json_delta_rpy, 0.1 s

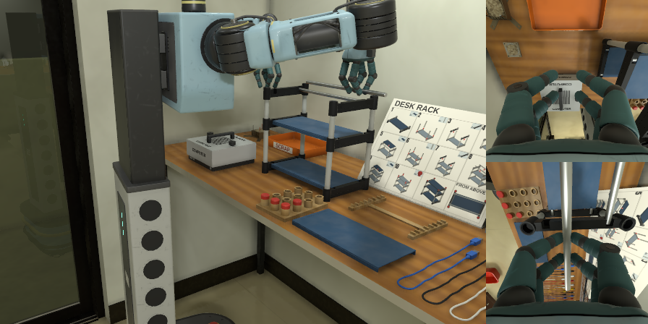R 480 -130 1109, 5 0 -100, 99 16 5, 5, tips 19 -10 129, 19 11 130, -19 11 130, -19 -10 130. L 458 360 1058, 0 0 -100, 16 -99 0, 25, tips 19 21 131, 19 -21 131, -19 -21 131, -19 21 131. Base. Camera -323 -1117 1297, 40 86 -31, 91 -42 1

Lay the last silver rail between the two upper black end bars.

{"right": {"position": {"x": -9.7, "y": 20.5, "z": -4.1}, "grip": 0.00}, "left": {"position": {"x": 0.0, "y": 0.4, "z": -0.1}, "grip": 0.22}}
